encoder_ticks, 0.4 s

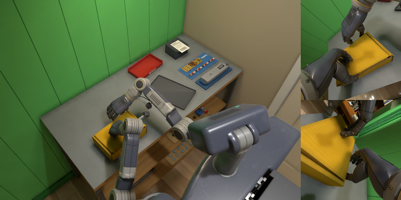R joints -3 53 4 51 42 -85 -93, 651 -60 66, 34 14 -93, -1 99 14, 41, tips 15 19 125, 21 75 125, 4 75 126, -13 76 122, -27 77 109. L joints -2 43 -40 93 4 -100 42, 518 7 93, -4 0 -100, -100 -1 4, 53, tips 15 -12 125, 21 -78 125, 4 -80 125, -13 -77 121, -28 -76 109. Torso joints 552. Base. Camera -37 356 1147, 46 -44 -77, -70 -71 -1
2019,2650,2089,2634,2531,1086,989,41,15,19,125,21,75,125,4,75,126,-13,76,122,-27,77,109,2029,2537,1595,3109,2098,906,2525,53,15,-12,125,21,-78,125,4,-80,125,-13,-77,121,-28,-76,109,552,0,0,2048

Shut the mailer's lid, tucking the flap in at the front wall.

2019,2650,2089,2635,2531,1084,989,41,14,19,124,22,75,125,4,75,126,-13,76,122,-27,78,109,2010,2605,1640,3000,2217,845,2506,58,15,-10,125,21,-81,125,4,-84,125,-13,-79,121,-28,-78,109,551,0,0,2048
